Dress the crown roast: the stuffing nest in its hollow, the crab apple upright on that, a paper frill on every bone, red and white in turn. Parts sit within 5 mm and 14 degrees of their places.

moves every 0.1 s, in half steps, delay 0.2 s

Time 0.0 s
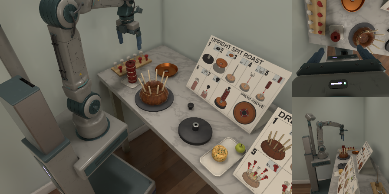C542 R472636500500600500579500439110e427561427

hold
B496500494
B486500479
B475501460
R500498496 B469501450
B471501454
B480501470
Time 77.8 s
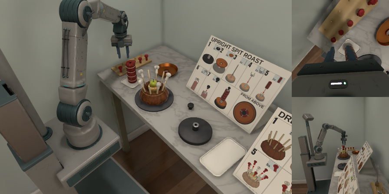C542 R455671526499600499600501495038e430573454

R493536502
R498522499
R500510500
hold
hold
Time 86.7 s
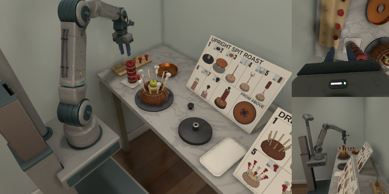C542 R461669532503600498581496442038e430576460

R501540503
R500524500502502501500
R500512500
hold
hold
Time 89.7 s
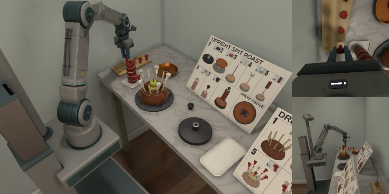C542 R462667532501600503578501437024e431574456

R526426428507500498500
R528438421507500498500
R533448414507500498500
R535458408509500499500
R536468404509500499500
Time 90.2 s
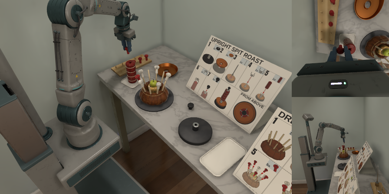C542 R468649513503599510578505437024e427564433

R534476402509500499500
R536482402507500498500
R537488401507500498500
R537494401507500498500
R537500401509500499500
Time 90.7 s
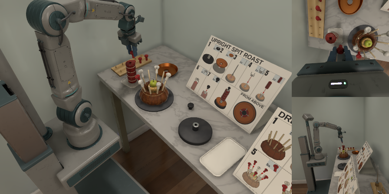C542 R477643487504598519578509438024e420561412

R537504401509500499500
R540510399507500498500
R539516401505500497500
R537528407504500499500
R536536415504500499500
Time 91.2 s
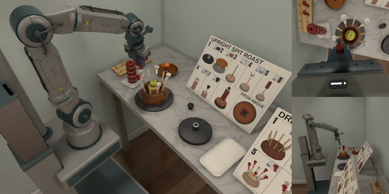C542 R487645460506596527578512439024e414561399

R528540442504500499500
R518540472
R508532494
R504522501
R501510503
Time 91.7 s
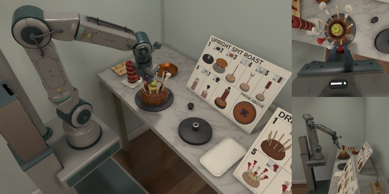C542 R493654447506595530578514439024e416561401

hold
hold
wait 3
R499502502
R499506504
R499510504
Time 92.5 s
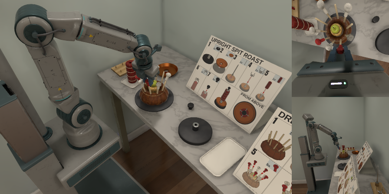C542 R493656448506595530578514439024e416561401

R501510504
R501510503
R501512503
R499512502
R501510504
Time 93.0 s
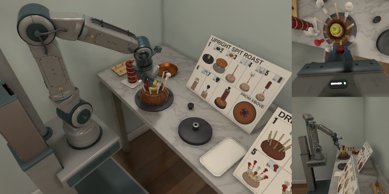C542 R493658449506595529578514439024e418561403

R501510504
R501510503
R501510503
R501510503
R501508503
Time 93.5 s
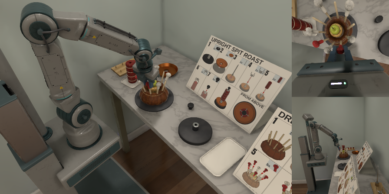C542 R493661449506595529578514439024e419561405

R499504502
hold
R500500500
hold
hold
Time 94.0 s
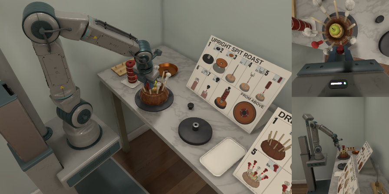C542 R493662450506595529578514439024e420561406

R500500500500500500510
R500500500500500500507
hold
hold
hold
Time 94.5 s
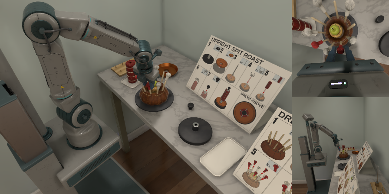C542 R493662450506595529578514439031e420561406

hold
R499472491
R495446490
R494442513498500499500
R497456547496500501503
R498474583495500503500
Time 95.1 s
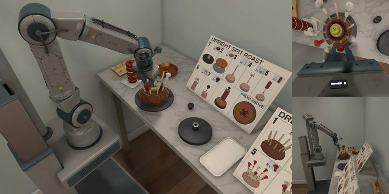C542 R493655449506595530578514439031e416561401

R493488603493500502500
R489502610491500501500
R485508611491500501503
R483512610493500502500
R481516609493500502500
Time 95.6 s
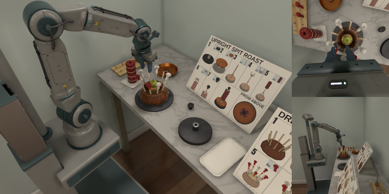C542 R491651473505597523578511438037e423561414

R478520606491500501500
R474522605491500501500e519518584
R472524604491500501500e515522587
R470528604491500501500
R469532599491500503500
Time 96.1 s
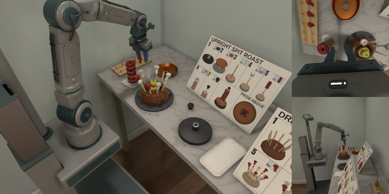C542 R486656501503599514578507438037e430565435

R467536599491500501500
R464542596491500501500
R461546592493500502500
R462556584493500502500
R465564575493500502500
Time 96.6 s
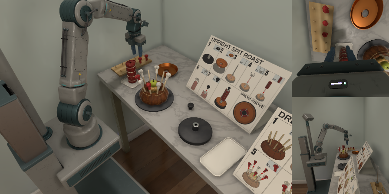C542 R477665528501600505578502437037e433576458

R475562551496500501500
R487552527498500499500
R495536509500500500500
R499524504
hold
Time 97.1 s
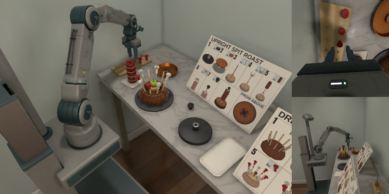C542 R471680542500600500578499437037e433586472

R501502498
hold
hold
hold
R501510498500500500497
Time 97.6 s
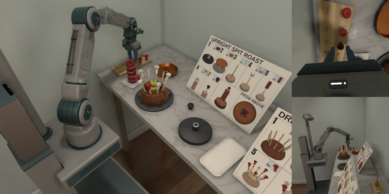C542 R471682542500600500578500437037e433586472

R501522498
R502526501
R500522500
R500516500
R500512500
hold
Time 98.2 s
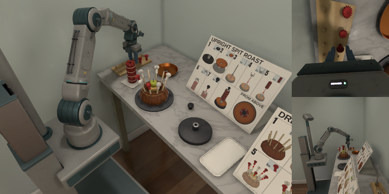C542 R471687542500600500578500437034e434588474

hold
R500498500500500500487
R500500500
hold
hold
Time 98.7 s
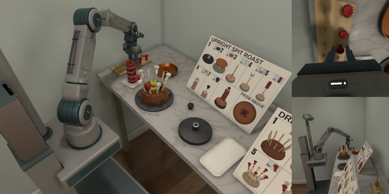C542 R471688542500600500578500437023e434588474

hold
R500500500500500500496
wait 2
R500474500
R501446496
R505422485498500499500
R513414468492500497500
R521418448489500496500
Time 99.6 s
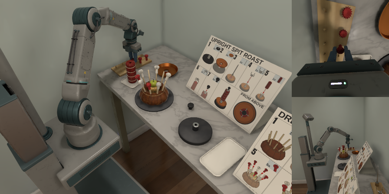C542 R471679541500600500578499437024e433584470

R530428430487500496500
R536440417487500496500
R536446411485500495500
R536454409485500495500
R538458405485500495500
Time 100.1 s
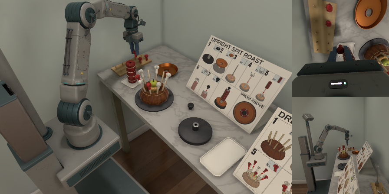C542 R478660522504599489578490438024e432575458

R540466404485500495500e490478459
R541470402485500495500
R538480403485500495500
R537490407489500496500
R527506431492500497500
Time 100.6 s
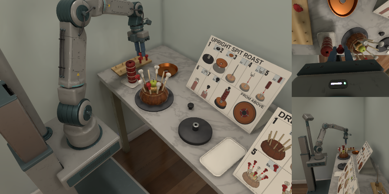C542 R487652499508597477577480440024e430569446

R518518458494502498500
R509522478
R503516491
R501508496
hold
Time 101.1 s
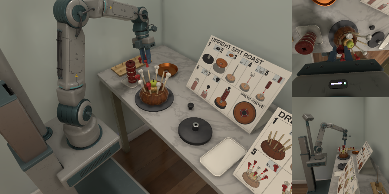C542 R493655485509595472576475440024e431568442

hold
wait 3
R500504500
R500508500
R501510498
R501510496
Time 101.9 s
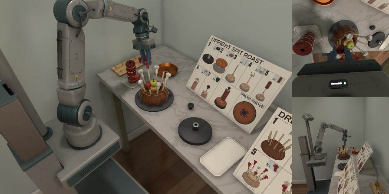C542 R493656485509596472576475440024e431568443

R501510496
R501510496
R501510496
R501512496
R501512496
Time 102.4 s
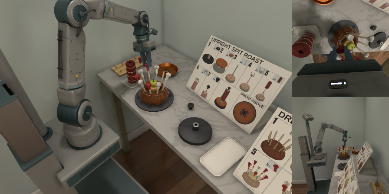C542 R493659485509596472576475440024e431568443

R501510498
R501510498
R501510496
R501508496
R501504498
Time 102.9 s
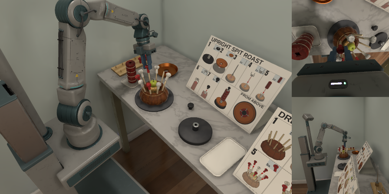C542 R493662484509595472576475440024e432568444

hold
hold
R500500500500498500510
R500500500500498500507
hold
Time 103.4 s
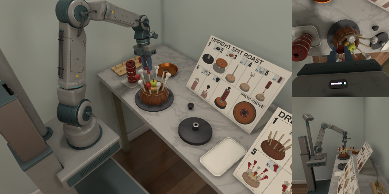C542 R493663483509596472577475441034e432568444

hold
hold
hold
R497472508
R494448519
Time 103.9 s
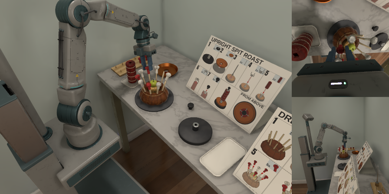C542 R493663483510596472577475441031e432568444

R487450544504500501500
R483470572506500502504
R481492595508500503500
R480508605511502504500
R479522607513500504503
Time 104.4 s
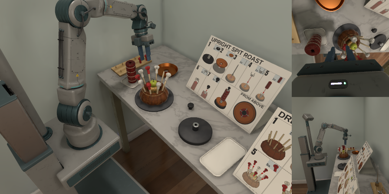C542 R490653498509597476577478440035e432570448

R479528607515500505500
R478534606515500505500
R480540605515500505500
R481546603515500505500
R483552597515500505500
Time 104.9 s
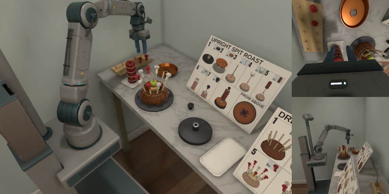C542 R485661527504599488577489438038e435580463

R483562589515500505500
R487568578513500504500
R491564554509500503500
R495554528506500502500
R499536508504500501500
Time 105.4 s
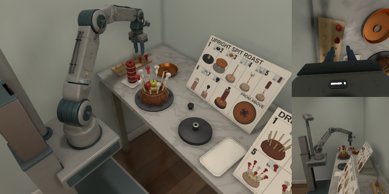C542 R481677548500600498578499437038e439592476

R501522503
hold
R500504500
hold
hold
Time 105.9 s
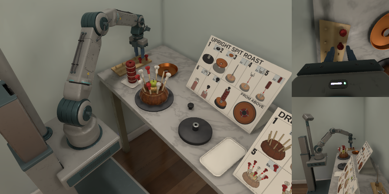C542 R481682550500600500578500437038e440594478

hold
R501510498500500500496e492502506
R501522498e493506508
R500528500e500508506
R500524500
R500516500
R500510500
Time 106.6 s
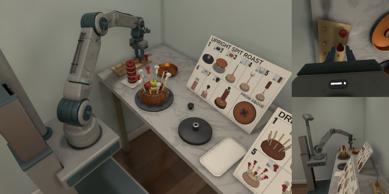C542 R481687550500600500578500437034e439596480

hold
hold
R500500500500500500487
hold
hold
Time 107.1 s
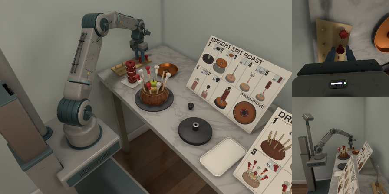C542 R481688550500600500578500437034e439596480

hold
hold
R500500500500500500496
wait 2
R501472498
R501444496
R508420484502500501500
R515414467503500503500
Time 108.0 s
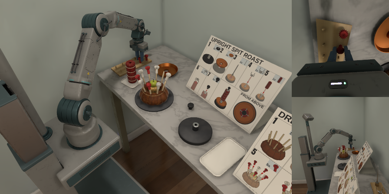C542 R481685550500600500578500437024e439594478

R525420445503500505500
R530432428502500507500
R533442418504500508500
R535448413504500508500
R536456411504500508500
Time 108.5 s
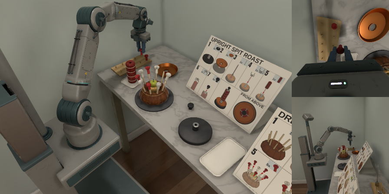C542 R486665537496600503578505437024e440581464

R538462409504500508500
R539464408506500508500
R539466408506500508500
R538470405506500508500
R538474405503500509500
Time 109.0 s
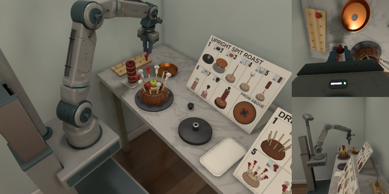C542 R496654512489599508577514438024e442572446

R538476403503500509500
R540480404504500508500
R538484403506500508500
R538486403506500508500
R539492401504500508500
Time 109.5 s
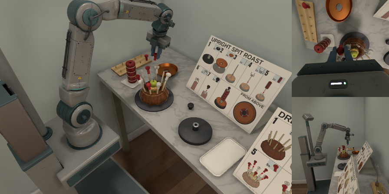C542 R506648487482597513576522438024e444568434

R537498401504500508500
R534510404503500505500
R529524413503500505500e520506492
R518536440501500504500
R503540472501500503500
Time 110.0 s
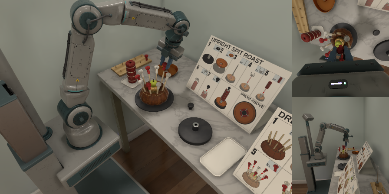C542 R515648461476595517574530440024e448568428

R496532492
R496520501
R499510504
hold
R498500499
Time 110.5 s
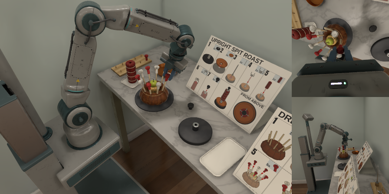C542 R516655455474595518573531440024e450569429

hold
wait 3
R500502500
R497506501
R497510501
R497510501
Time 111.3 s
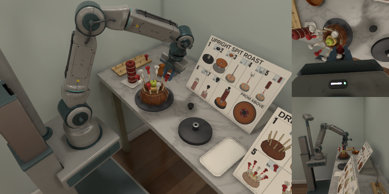C542 R515656455474595518573531440024e450569429

R497510501
R497510503
R497512503
R497512501
R497510501
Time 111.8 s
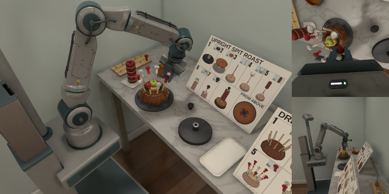C542 R514659456474595518573531440024e450569429

R497510501
R497510503
R497510503
R497508501
hold
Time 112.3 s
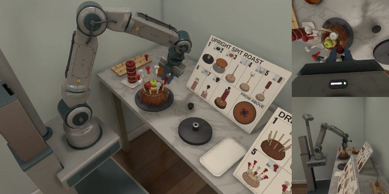C542 R514662456474595518573531440024e451569430

hold
R500500500
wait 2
R500500500500500500510
R500500500500500500507
hold
